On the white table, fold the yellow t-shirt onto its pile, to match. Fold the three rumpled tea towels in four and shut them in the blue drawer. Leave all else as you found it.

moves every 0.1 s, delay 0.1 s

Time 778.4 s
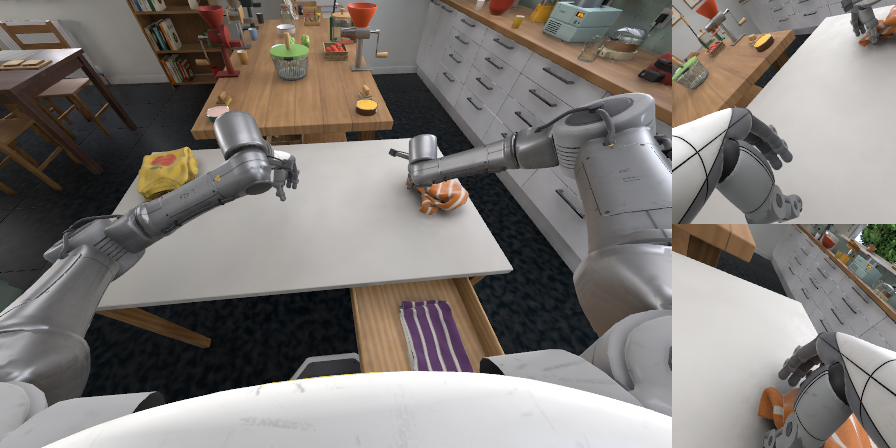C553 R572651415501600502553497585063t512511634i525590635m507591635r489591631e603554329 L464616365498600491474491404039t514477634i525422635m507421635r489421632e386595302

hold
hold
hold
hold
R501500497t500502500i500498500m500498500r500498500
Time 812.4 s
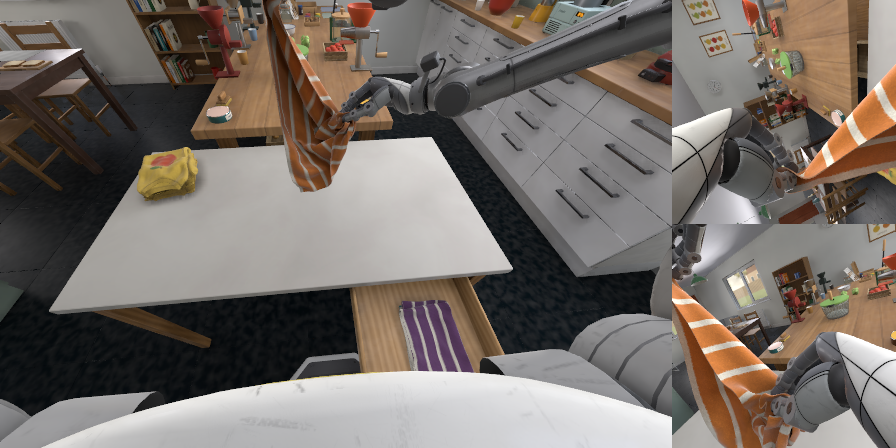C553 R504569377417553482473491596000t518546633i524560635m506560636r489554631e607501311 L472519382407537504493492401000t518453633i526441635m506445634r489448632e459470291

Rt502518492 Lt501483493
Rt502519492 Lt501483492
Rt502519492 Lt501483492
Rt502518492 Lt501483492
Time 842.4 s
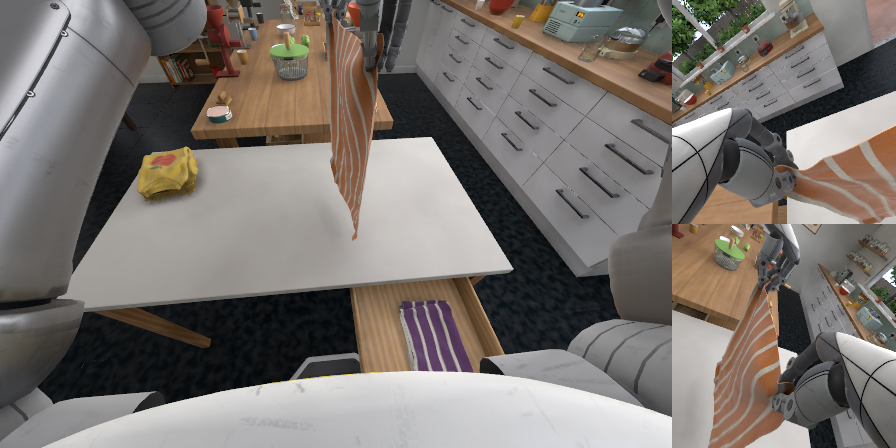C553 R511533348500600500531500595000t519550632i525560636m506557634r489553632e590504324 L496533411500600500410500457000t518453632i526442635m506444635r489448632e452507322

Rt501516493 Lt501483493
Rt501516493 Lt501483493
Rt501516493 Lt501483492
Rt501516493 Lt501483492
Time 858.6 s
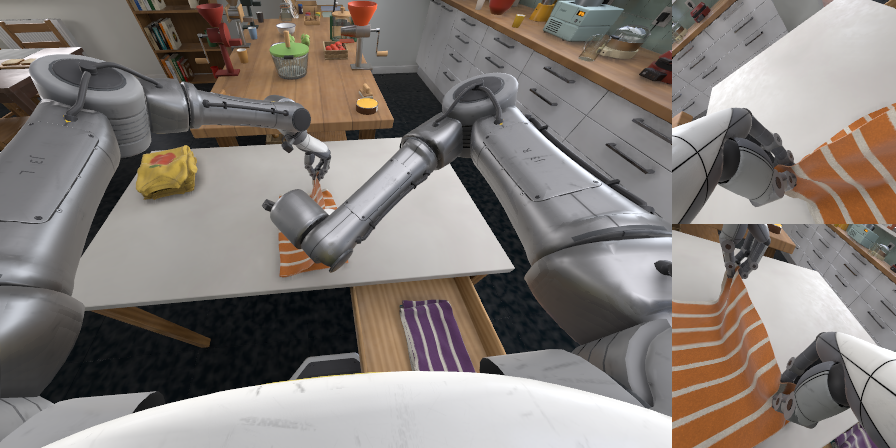C553 R491632331485599498565512576000t519550632i525560636m506557635r489553632e561557341 L482633397484599497405484472000t518452632i526442635m506444635r489448632e419544329

R512519500499506502500t501516493e520534494 L512519499500502502500t501483492e520519504
R510517501499506502500t501515493e519531493 L510517500500503502500t501483492e518520504
R508517500499506502500t501515493e516528493 L509517500500503502500t501483492e519519503
R507516500500505502500t501516493e513523493 L507515500500502502500t501483492
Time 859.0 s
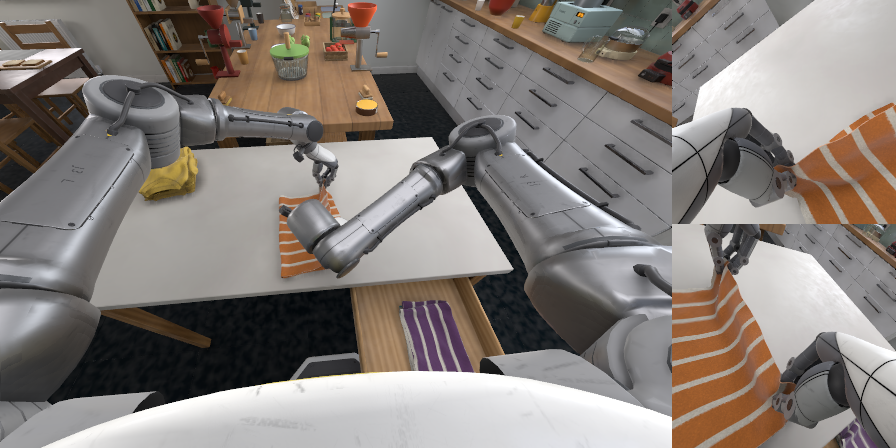C553 R495641332482598497570515570000t519550632i525560636m506557635r489553632e568571338 L487641397481598497405481476000t518452632i526442635m506444635r489448632e426551331

R505512500500504502500t501516493e510518494 L505511499t501483493
R503508499500503501500t501516493e507512496 L504507499500501501500t501483493
Rt501516493e504507498 Lt501483492
R500500499t501516493 L500500498t501483492
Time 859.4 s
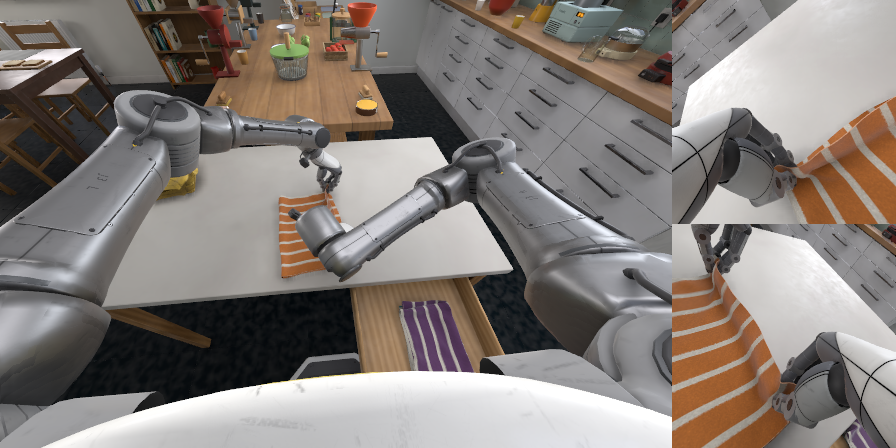C553 R497646332480598497574517566000t519550632i525560636m506557635r489553632e571576336 L489646398479598497405479478000t518452633i526442635m506444635r489448632e430554331

Rt501516493 Lt501483492
Rt501516493 Lt501483492
Rt501516493 Lt501483492
Rt501516493 Lt501483492
R499499499t501516493 Lt501483492
Rt501516493 Lt501483492
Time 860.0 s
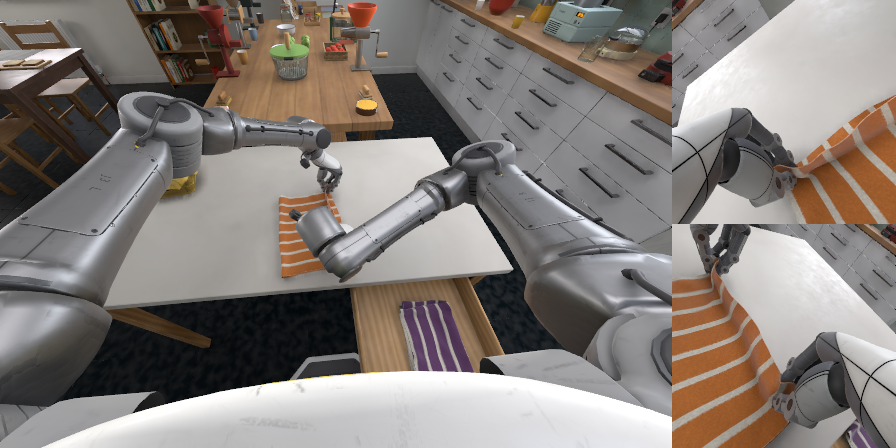C553 R497646332480598497574517566000t519550632i525560636m506557635r489553632e571577336 L489646398479598497405479478000t518452632i526442635m506444635r489448632e430554331

R499499499t501516493 Lt501483493
Rt501516493 Lt501483493
Rt501516493 Lt501483492
Rt501516493 Lt501483492
R501500499t501516493 L501499499t501483492
R502501499t501516493 L502500499t501483492
R504503499t501516493 L504502499t501483492
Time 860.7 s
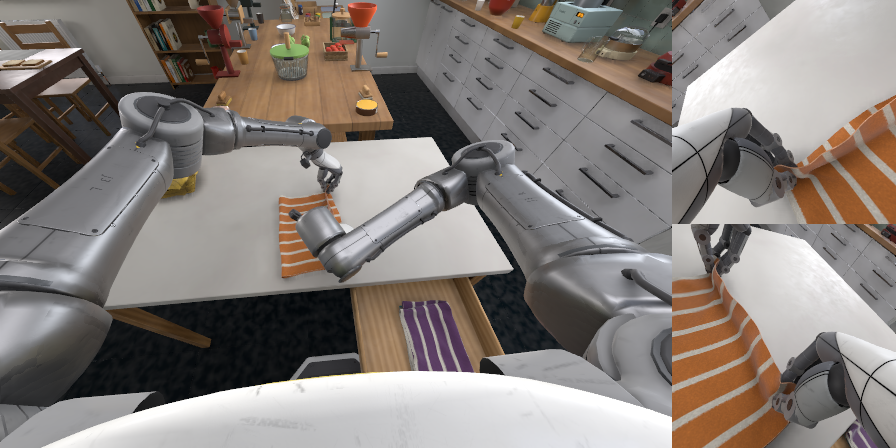C553 R498646332480598497574517566000t519550632i525560636m506557635r489553632e571577336 L489646398479598497405479478000t518452632i526442635m506444635r489448632e430554331

R505504499499500500500t501516493 L505503499t501483492
R506504499t501516493 L505504500t501483492
R506504500t501516493 L504505500t501483492
R505505500t501515493 L504505499t501483492
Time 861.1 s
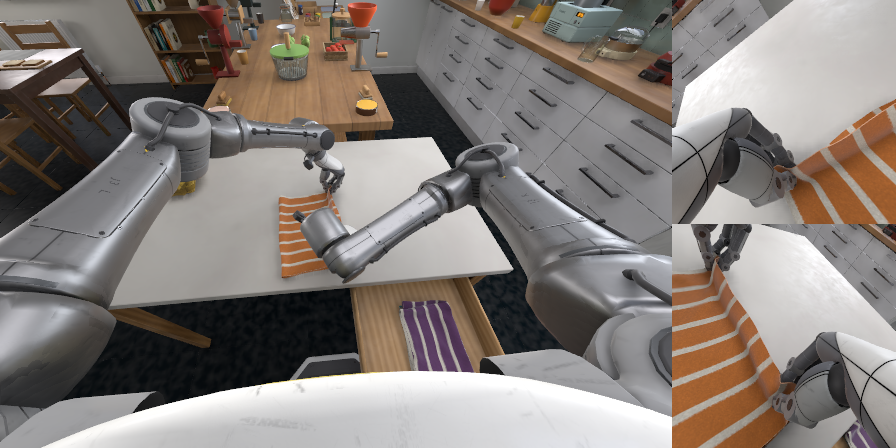C553 R499648332480598496573518565000t519550632i525560636m506557635r489553632e573577335 L491648398479598497405479478000t518452632i526442635m506444635r489448632e432556331

R504505499t501515493 L504504499t501483493
R503504499t501516493 L503503498t501483493
R502502499t501516493 L502502498t501483492
R501501499t501516493 Lt501483492
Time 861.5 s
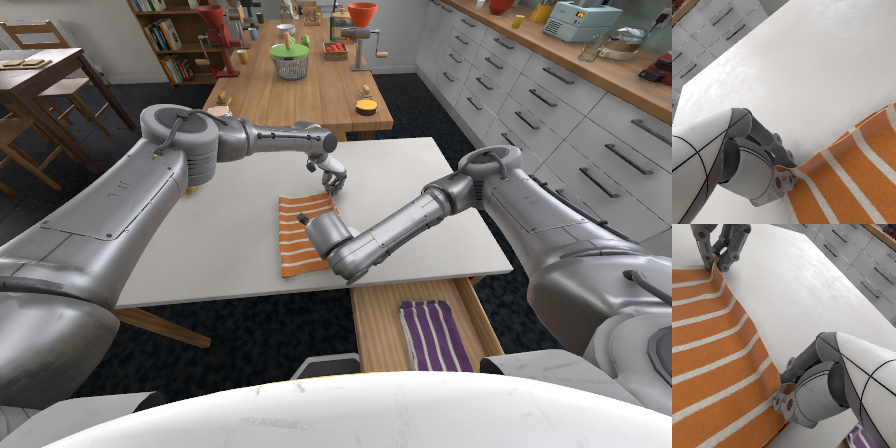C553 R501650333480598497574518565000t519550632i525560636m506557635r489553632e575579335 L493650398479598497405479478000t518452633i526442635m506444635r489448632e434558331

Rt501515493 L501499499t501483492
Rt501516493 Lt501483492
Rt501516493 Lt501483492
Rt501516493 Lt501483492
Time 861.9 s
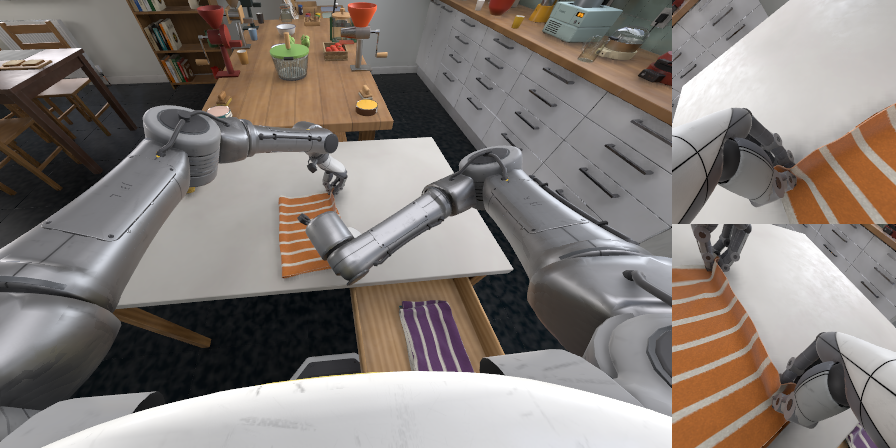C553 R501650332480598497574518565000t519550632i525560636m506557635r489553632e575579335 L493650399479598497405479478000t518452632i526442635m506444635r489448632e435559331

Rt501516493 Lt501483492
Rt501516493 L499499498t501483492
Rt501516493 L498499498t501483492
Rt501516493 Lt501483493
Rt501516493 Lt501483493
Rt501516493 Lt501483492
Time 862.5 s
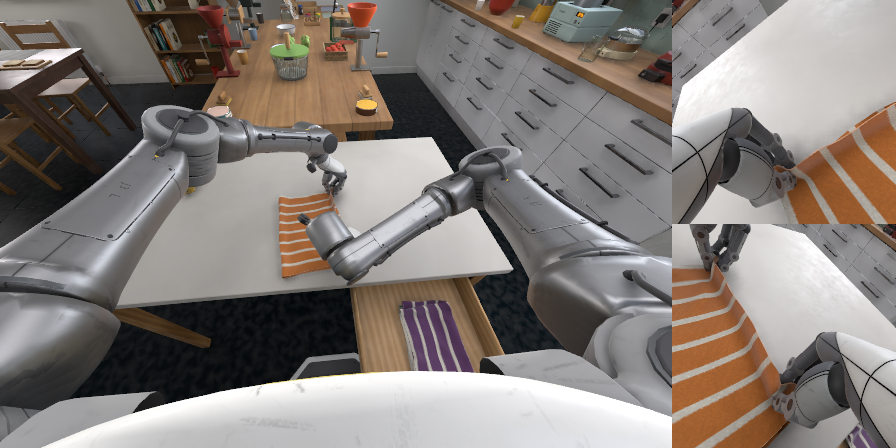C553 R501650332480598497574518565000t519550632i525560636m506557635r489553632e575579335 L493650398479598497405479478000t518452632i526442635m506444635r489448632e434559331

Rt501516493 Lt501483492
Rt501516493 Lt501483492
Rt501515493 Lt501483493
R501499499t500510495i498489495m500497498r500502500 L500498498500501499500t501488495i497508496m500504498r500498500
R502499500t499501500i499494498m500500499r500505500 L501498499t500498500i498503499m500500499r500495500
R502499500t498490502i499502500m500506501r500508500 L502498499500500499500t498508501i499495500m500494500r500488500
R502499499501501499500t498491502i499500500m500503501 L503499498t499507502i500498501m500496501r500493500
R502499499t498488502i499503500m500506501r500507500 L502499498500500499500t498510501i500495500m500493501r500493500
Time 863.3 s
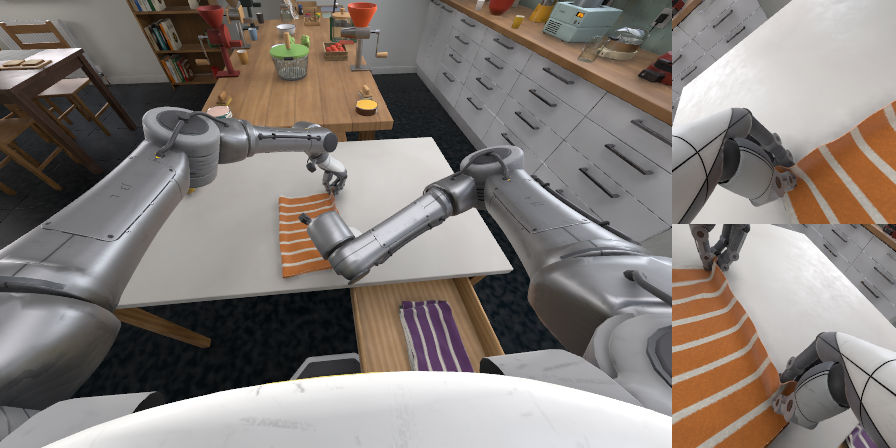C553 R502650333480598497574517565000t518545633i525561636m506560635r489559631e576579334 L494650399480598497404480478000t518456633i525440635m506440634r489440631e435559331

R502499499500500499500t499496501i500501500m500501500r500502500 L501498498t499505501i500498500m500497501r500498500
R502499500500500499500t499496500i500504500m500504500r500504500 L501498499501500499500t499505500i500496500m500495500r500495500
R502499500501500499500t500501500i500501500m501500500r500501500 L502498499501500498500t500501500i500499500m500499500r500499500
R502499499501500498500t500497500i500504500m500504500r500504500 L502499498t499503500i500496500m500497500r500496500
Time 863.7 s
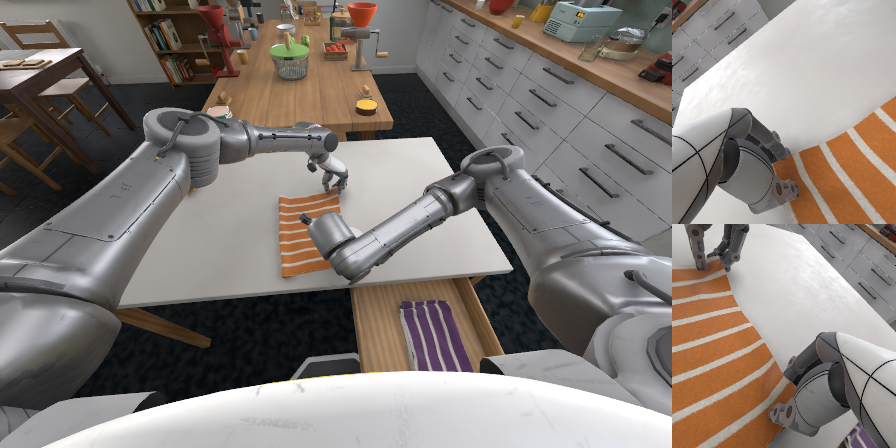C553 R503650333481598497574516565010t516537635i524563636m506564635r489564631e576578335 L495650399482598498404482478012t516464634i525436636m506435635r489435631e434559331

R502499499t500499500i500501500m500501500r500501500 L502499498500500499500t500501500i500499500m500499500r500499500
Rt499496500i500504500m500504500r500504500 L502498499500500499500t499504500i500496500m500496500r500496500
R502499500500500499500t500500499i501500500m500500499r500501500 L502498499t500501500i500499500m500499500r500499500
Rt499497500i500503500m500503500r500503500 L502499498500500499500t499504500i500496500m500496500r500496500
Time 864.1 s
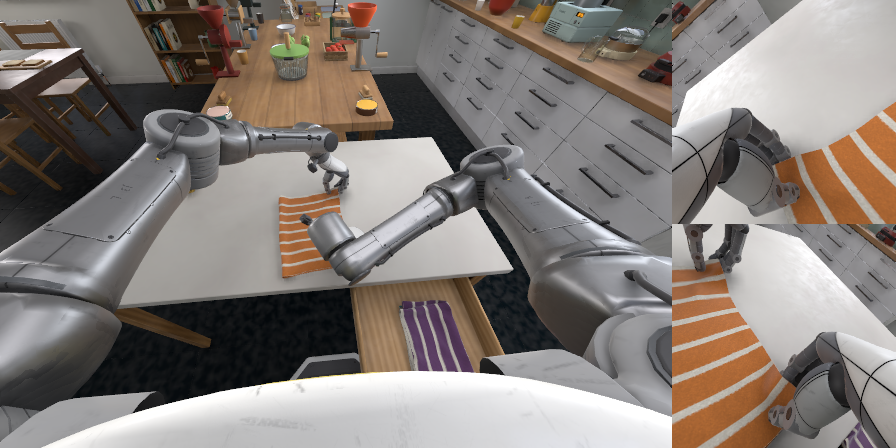C553 R504650333483598498574514565016t516535635i524566636m507567635r489567631e576578335 L496650399484599497404483478017t516466634i525433635m506432635r489432632e435560331

R502499499500500499500t499494500i500506500m500506500r500506500 L502499498t499505500i500495500m500495500r500495500
L500498499501500499500m500496500
hold
hold
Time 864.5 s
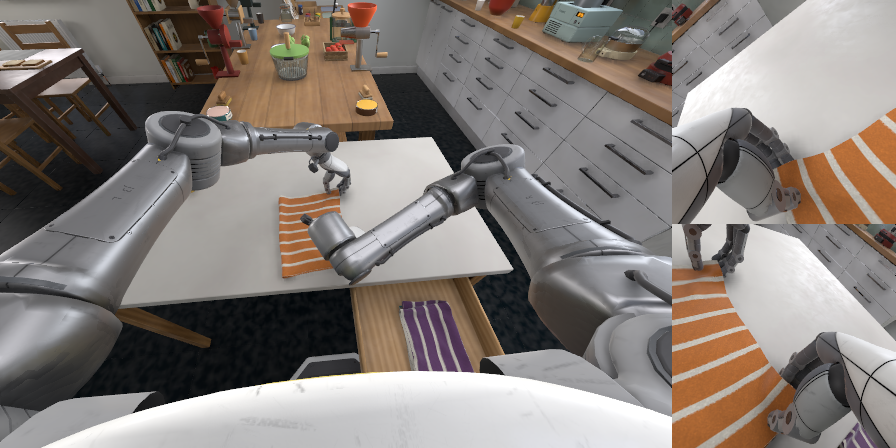C553 R505650333484599498575514565027t515529634i525572636m507572635r489573631e576578335 L496650399485599498404485478027t515471634i525428635m506428636r488427632e434560331

L500499498
hold
hold
R502498500 L502499498
R504498500501500499500 L504499498500500499500
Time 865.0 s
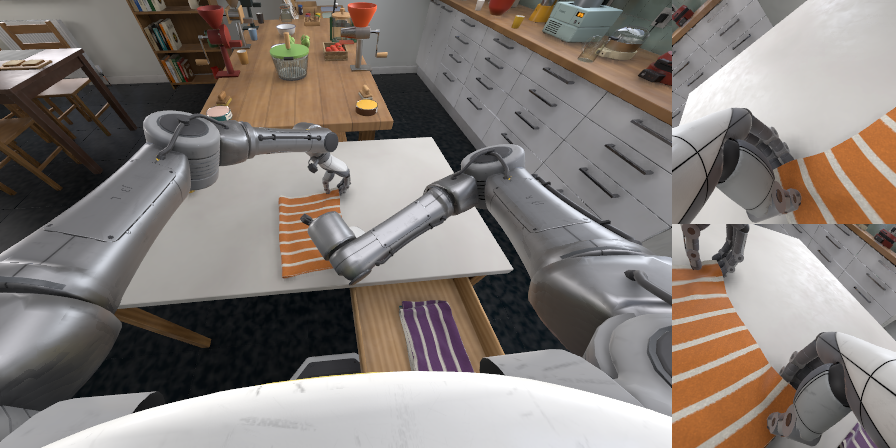C553 R505650333484599498575514565028t515529634i525573636m507573635r489573631e577578335 L497650399485599498404485478028t515471634i525427635m506428636r488427632e435560331

R506498500501500498500 L507499499
R508499500500500498500e504494501 L508498499500499499500
R509499500 L509498499
R510498500 L510498500
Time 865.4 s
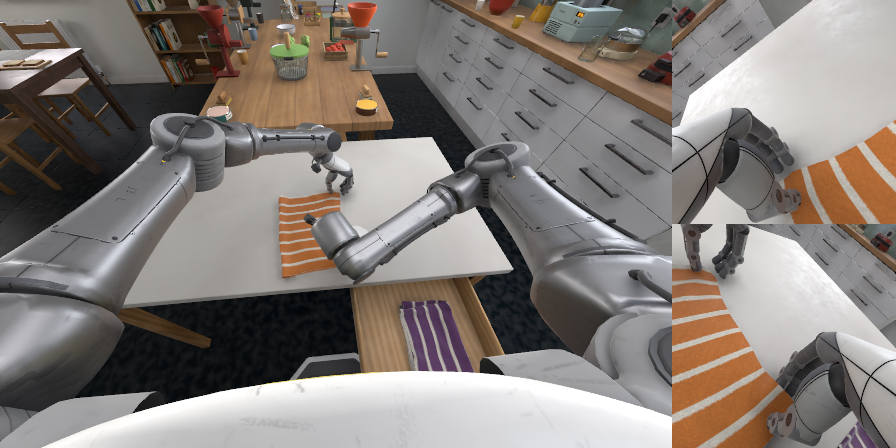C553 R508650334486599498575512565028t515529634i525573636m507573635r489573631e578577335 L500650399486599498404486478028t515471634i525427635m506428636r488427632e436561331

R510498500 L510498500
R509499501 L509498500
R507499500 L507498499
R505498500500500499500 L504497499
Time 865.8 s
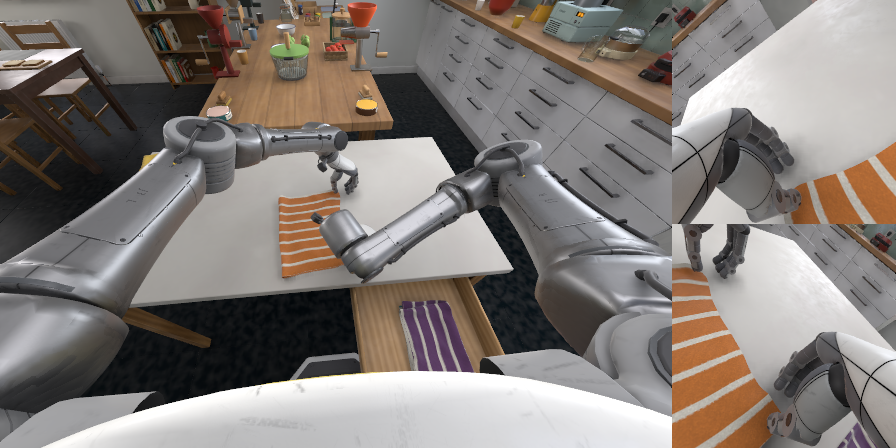C553 R512649334486599498575512565028t515529634i525573636m507573635r489573631e582575334 L504650400486599497404486478028t515471634i525427635m506428636r488427632e441562331

R504496499 L503495499501500499500e508500501
R503494499501500499500 L503494499
R502492500501500499500 L503492498500500499500
R502491500500500499500 L502491498500500499500
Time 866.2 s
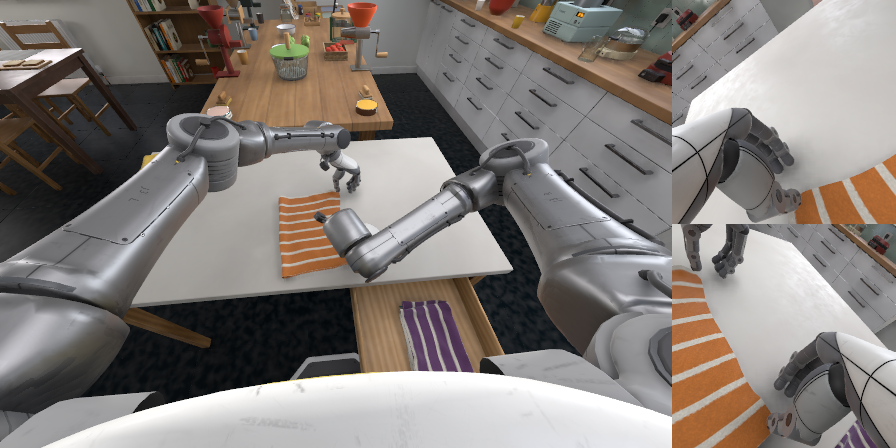C553 R514648335487599499575510565028t515529634i525573636m507573635r489573631e584574334 L506648400487599498403487478028t515471634i525427635m506428636r488427632e442561331

R502489499500500499500 L501489498500500498500
R501488499500500499500 L501488498
R500489499500500498500 L500487499
R500489499 L500487499501500499500
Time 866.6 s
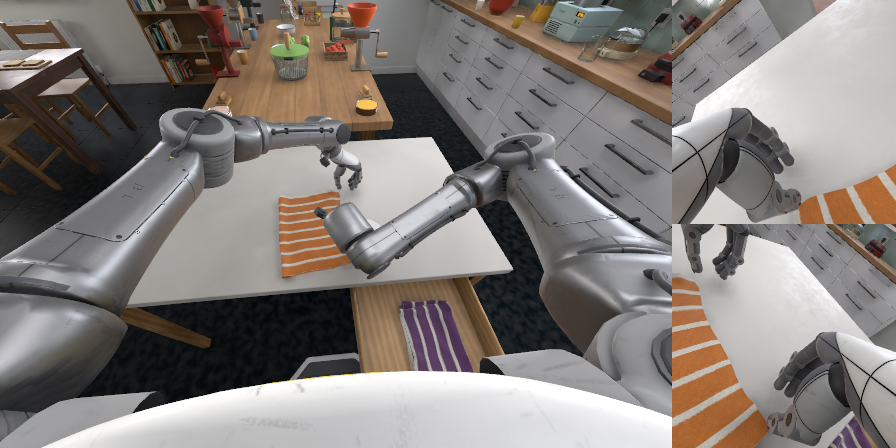C553 R515644335488599499575510565028t515529634i525573636m507573635r489573631e584572334 L507644400489599498403489478028t515471634i525427635m506428636r488427632e441559331

R500490499 L500490498
R500493499 L499493498
R499496499 L499495498
hold
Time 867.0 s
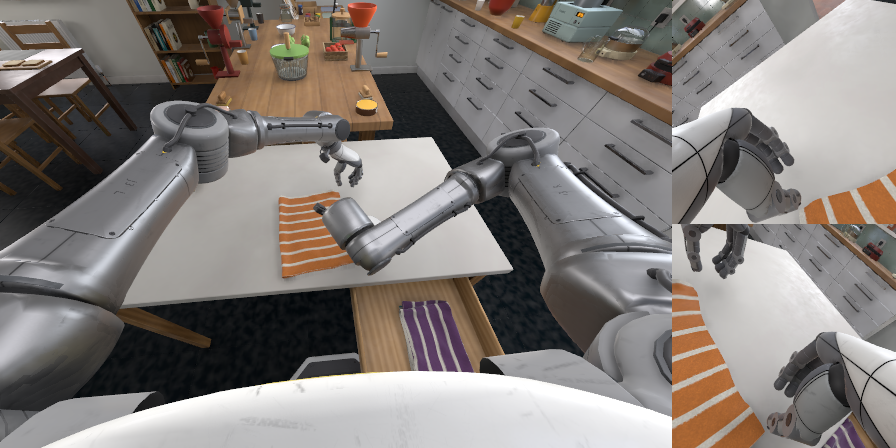C553 R515640335489599499575509565028t515529634i525573636m507573635r489573631e584569335 L507640400490599499403489478028t515471634i525427635m506428636r488427632e439557331

hold
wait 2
Le498519499
Re499496501 Le495528498
Le495531496
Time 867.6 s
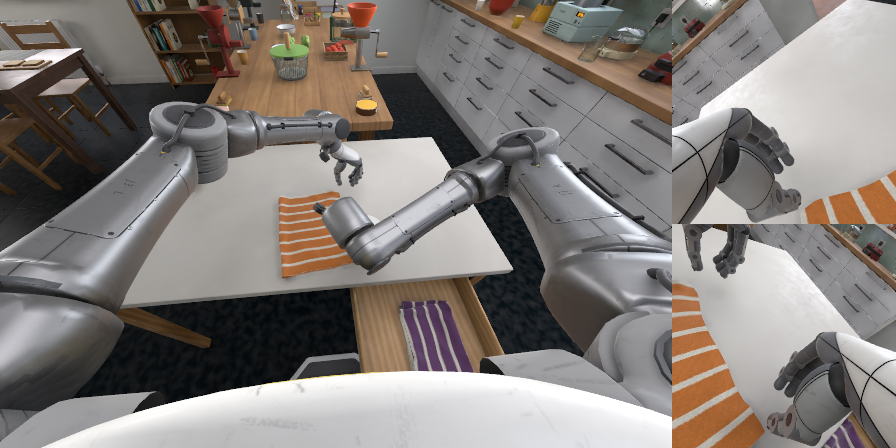C553 R515640335489599499575509565028t515529634i525573636m507573635r489573631e584569335 L507640400489599498403489478028t515471634i525427635m506428636r488427632e437562331

Le499531495
Le502531494
L500499498e506530493
R500499499t500499500i500501500m500501500r500501500 L498499497t500501500i500499500m500498500r500499500e505528493
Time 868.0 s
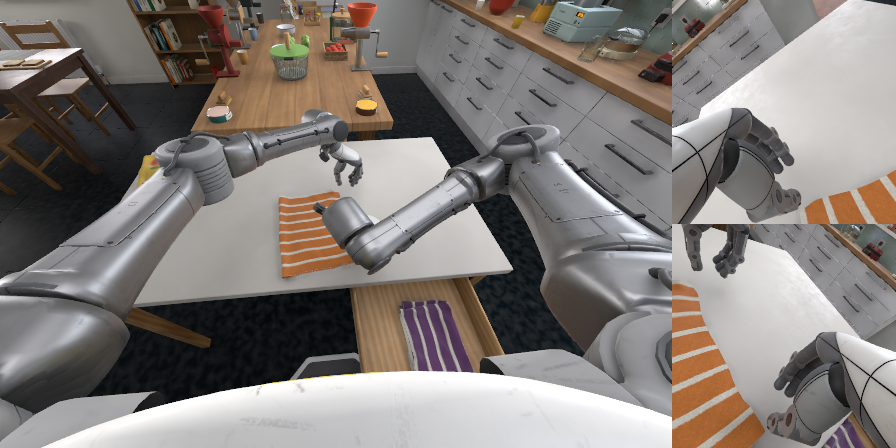C553 R515640335489599499575509565028t515529634i525573636m507573635r489573631e584568335 L507640400490599498403489478028t515471634i525427635m506428636r488427632e436574328

R502497499501496499500t499496500i500504500m500504500r500504500 L491497494500497499500t499505500i500495500m500495500r500495500e490519494
R504494500501492498500t499494500i500506500m500506500r500506500 L483493490501493498500t499506500i500494500m500494500r500494500
R504492501501488497500 L475490486501489497500
R505491501501486497500 L470489482501486497500
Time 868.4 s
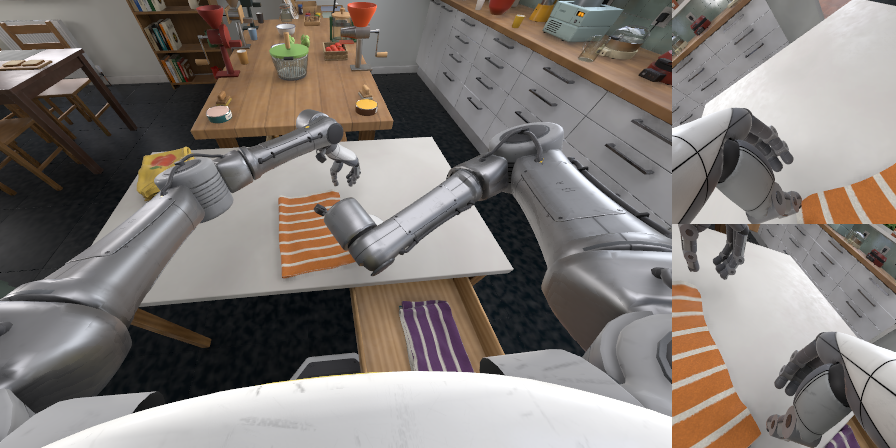C553 R516639335491600499571508570034t514526634i525576636m507576635r489577632e585567335 L503639398491600498404491473036t514475634i525423635m506423636r488422632e429579326

R505491502501485497500 L469489481501485497500
R505492503502484496500 L471490481501486496500
R503493503502484496500 L473493482501486496500
R502495503501485497500e506486499 L475495482500486497500
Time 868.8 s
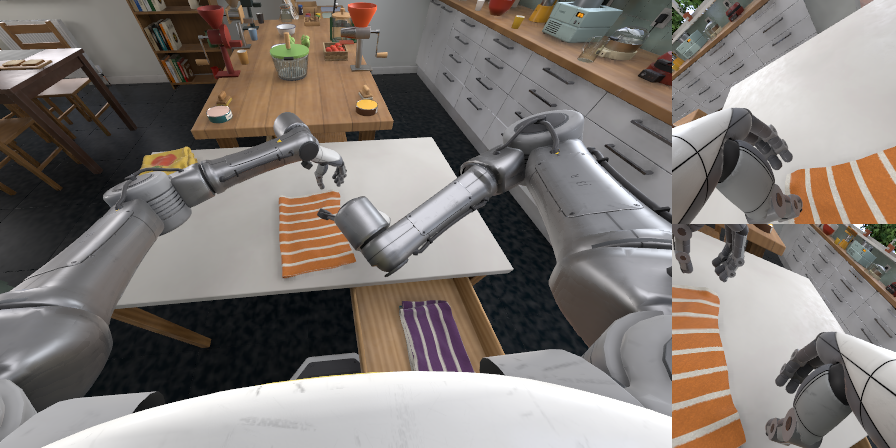C553 R519636336497600499552502586040t514523634i525579636m507579635r489580632e589560335 L490634391497600500413497451040t514477634i525421635m506421636r488421632e404585318

R501497504501486498500 L477497482500486497500
R500498504501486499500 L480499482500485498500
R499499504501487500500 L482500482499484498500
R498499506500488502500 L483500482499484499500
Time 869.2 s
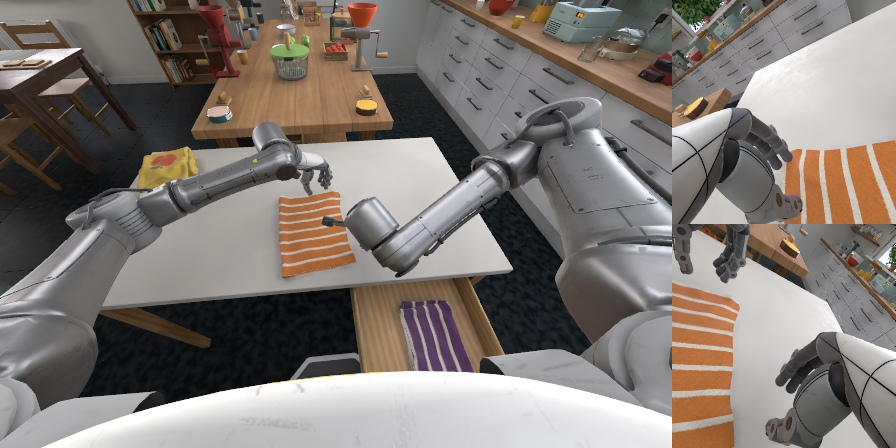C553 R519635339500600500532500595040t514523634i525579636m507579635r489580632e593556334 L481633383501600500426501433040t514477634i525421635m506421636r488421632e393590310

R496500507500488502500 L484501482499484499500
R495500509501489502500 L485502482499485499500
R494500510501489502500 L485502483499485499500
R493500510500488502500e507492497 L486502483498484499500
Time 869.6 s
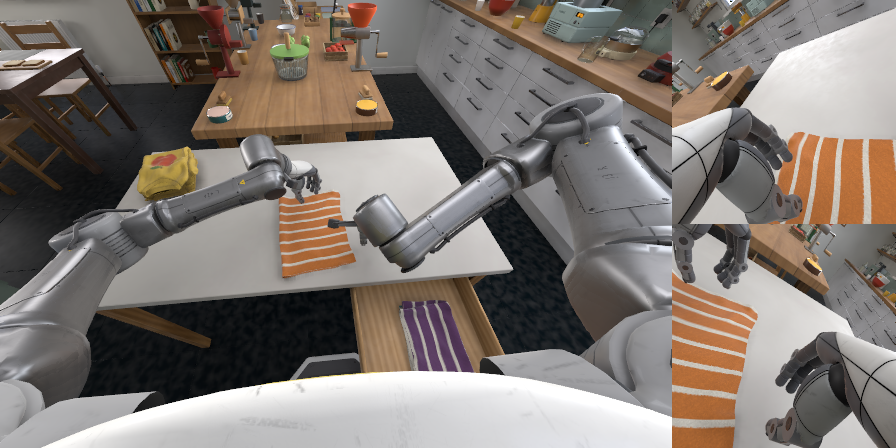C553 R517635342498600500515500599040t514523634i525579636m507579635r489580632e597555332 L474634376503600500444501417040t514477634i525421635m506421636r488420632e386596302

R492500511500488502500 L488503483498484499500
R491500512500488502500 L488503482499484499500
R489500512500489502500 L488503483499484500500
R489501513500489502500 L489504483499485500500
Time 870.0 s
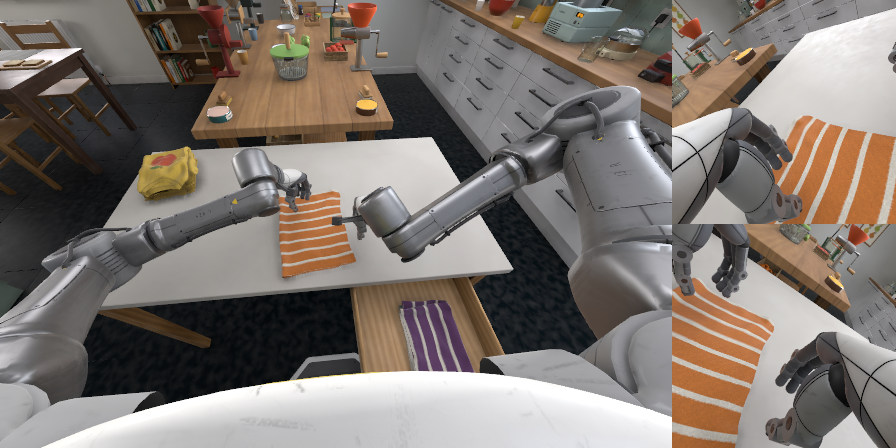C553 R514635347496600500499500600040t514523634i525579636m507579635r489580632e598552331 L469635370505600499463501407040t514477634i525421635m506421636r488420632e384600297

R488501514501488502500 L490505484499485499500
R487502515501488502500 L490505484499484499500e499511489
R483504516500490502500 L491506484500485499500
R478507518500491502500e487502506 L491508485500487500500
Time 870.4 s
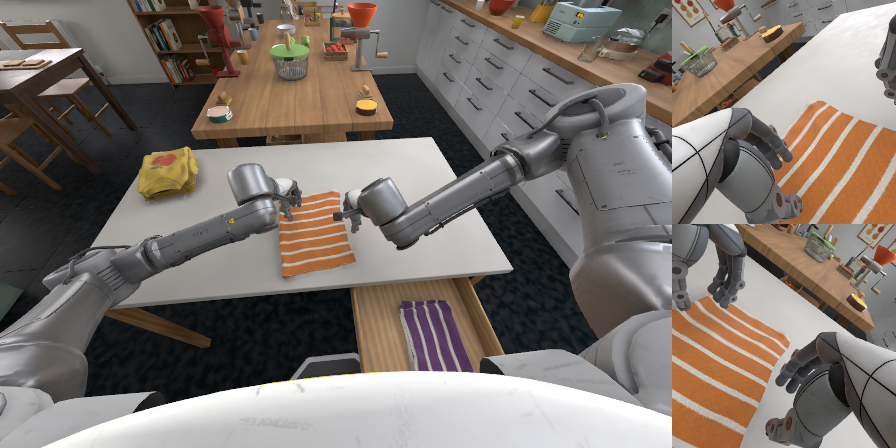C553 R508637354494600499480500598040t514523634i525579636m507579635r489580632e598552332 L464637363508600500489501401040t514477634i525421635m506421636r488420632e383607290

R474510518500492502500e482506508 L492511486500488500500
R473512518501493502500e478508509 L494511489500489500500
R476510514501495502500e481511507 L496509491500492500500
R483507509501497501500e485510505 L498505493500495500500
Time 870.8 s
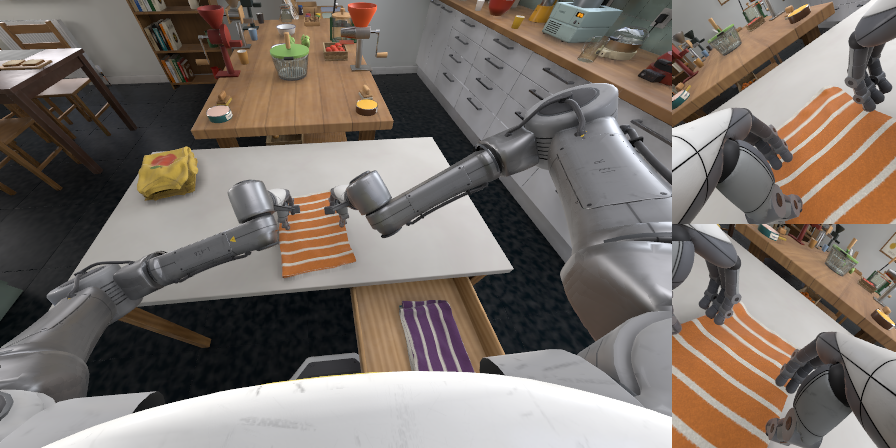C553 R497641362493600498469499595040t514523634i525579636m507579635r489580632e589554335 L461642358509600501506501400040t514477634i525421635m506421636r488420632e384613285

R492504504500499501500e494505502 L499502496500497500500
hold
hold
hold
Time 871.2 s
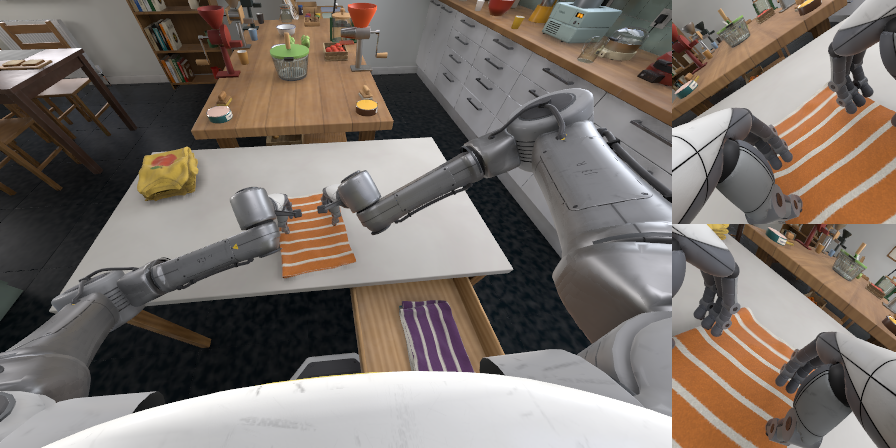C553 R494643364492600498467499594040t514523634i525579636m507579635r489580632e588555336 L460643357509600502510501400040t514477634i525421635m506421636r488420632e384614285

hold
hold
L501500499
hold
hold
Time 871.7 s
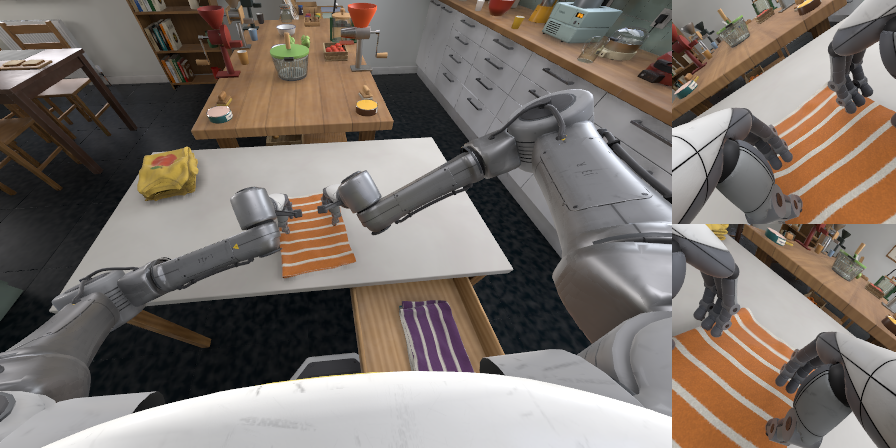C553 R494643364492600498467499594040t514523634i525579636m507579635r489580632e588555336 L460643357509600502510501400040t514477634i525421635m506421636r488420632e385614285

R500500499t500501500i500499500m500499500r500499500 L500500500t500499500i500501500m500501500r500501500
R500507500t500498500i500502500m500502500r500502500 L501507500t500502500i500498500m500498500r500498500
R500514501500499500500 L501514501
R500518501 L501517501
R501517500 L501516501
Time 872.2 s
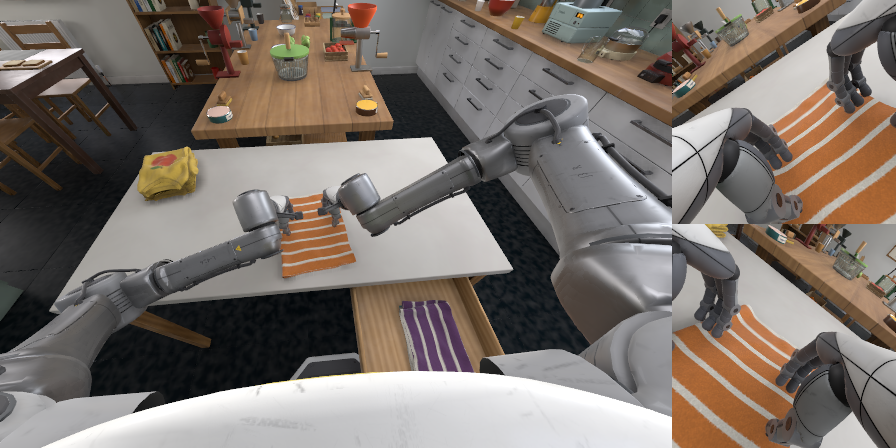C553 R494647365492600498466499594043t514522634i525580636m507580635r489581632e587559336 L460647357508600501510501400043t514479634i525420636m506420636r488419632e385616283

R501510500 L501510500
hold
hold
hold
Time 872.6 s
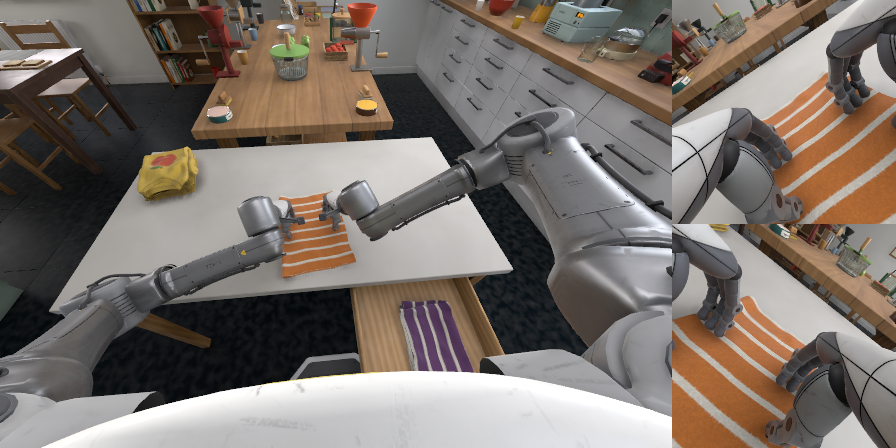C553 R494651365492600498466499594043t514521634i525581636m507581635r489581632e587562335 L461651358508600502509501400043t514479634i525419636m506419636r488419632e386617282

hold
R500501499 L500501499
R500502499
R500503499 L500501499
R500503499
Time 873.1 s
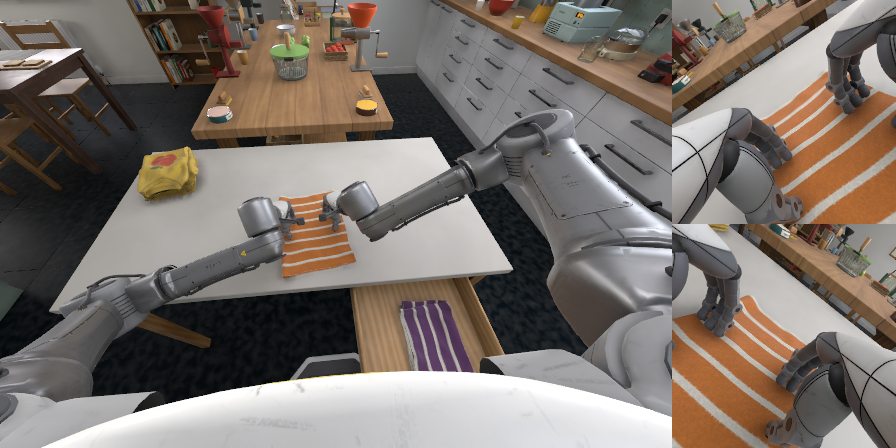C553 R494652365492600498466499594043t514521634i525581636m507581635r489581632e587563335 L461652358509600502509501400043t514479634i525419636m506419636r488419632e386617282

R500503498 L500501499
R500504498t500502500i500498500m500499501r500498500 L501501499t500498500i500502500m500502500r500502500
Rt500505499i500497499m500499500r500495500 L501501500t500495499r500505500
Rt501511498i500494499m500498500r500494500 L500501500t501489498i499506499m500503499r500507500
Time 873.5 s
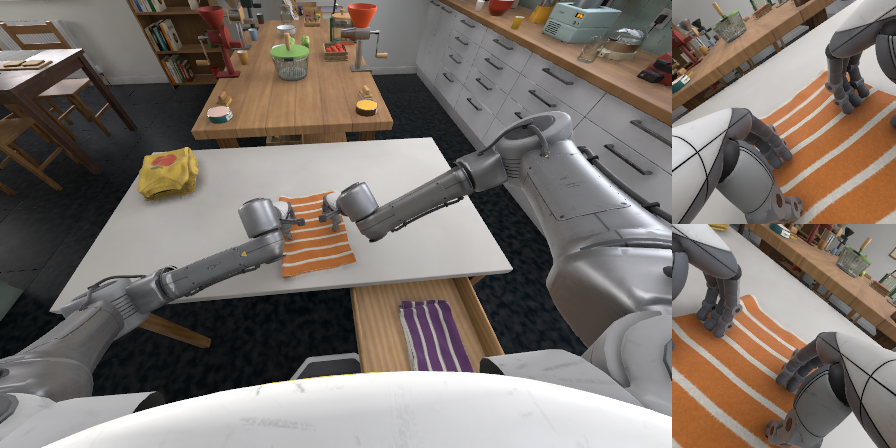C553 R494652365492600498466499594042t514522634i525579636m507580635r489579632e587563336 L461652358508600502510501400040t514477634i525421635m506421636r488420632e386617282

Rt501516497i499492498m500496499r500495500 Lt501485497i499508499m500504499
R500503498500500500500t501513498 L500501499t500491499i500505499m500503499r500504500
Rt500505499i500497500r500498500 L501501499t499498500r500503500
R501503498t499499501m500498501r500497500 L501501499t499503501m500502500r500504500
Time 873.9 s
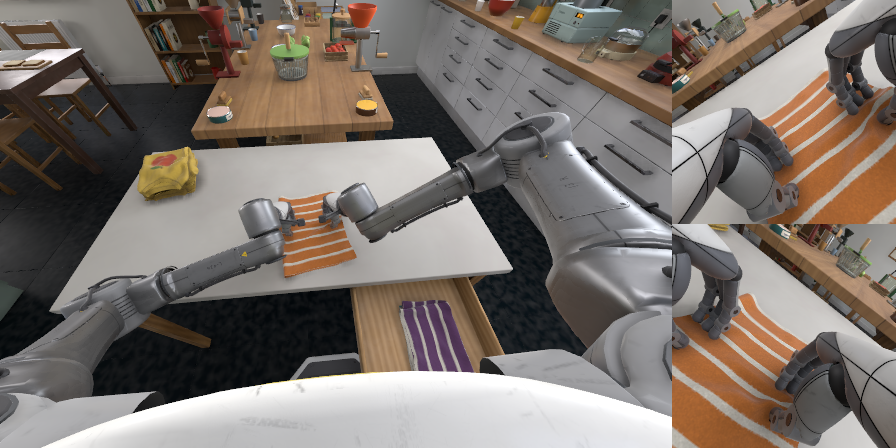C553 R494653365492600499466498594023t516536632i524572634m507577634r489574631e587564335 L461653358508600502510501400023t516466632i525427634m506424634r489426632e386618282

Rt499496501i501501501 Lt499504501i500499501
Rt499496501r500497500 L500501499m500501501
L500502499t499503501
Rt499496501r500498500 Lr500501500
R501504498i500501500 Lr500502500
hold
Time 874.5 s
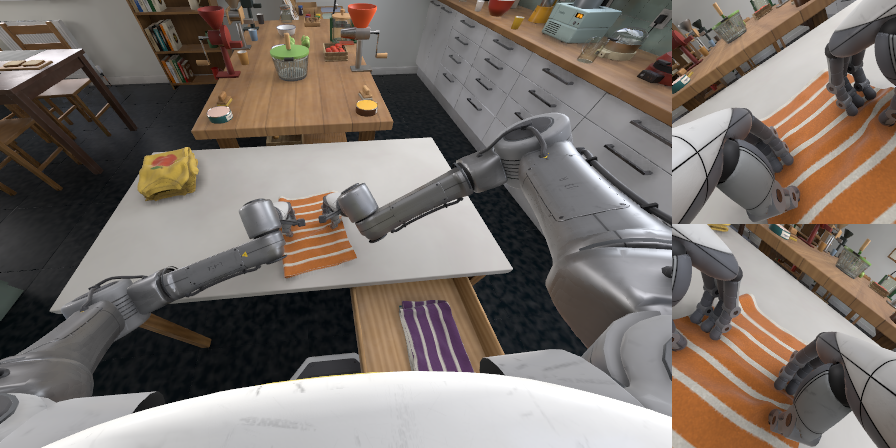C553 R494653366492600499466498594026t516532633i525573635m507576634r489570632e587564336 L461653358508600502510501400026t516468633i525426635m506426635r489430632e386618282

Rt499496501i500502500r500501500 Lt499504501i500499500r500499500
R501503498t499494501i500503500m500500501r500505500 Lt499506501i500498500m500498501r500495500
Rt499493501r500506500 Lt499507501i500497500r500493500
Rt499493501m500501501r500506500 Lt499507501i500498500m500497501r500493500
R501504498t499493501r500503500 Lt499507501r500494500
Rt499497501m500500501r500499500 Lt499506501i500502500m500499501r500498500
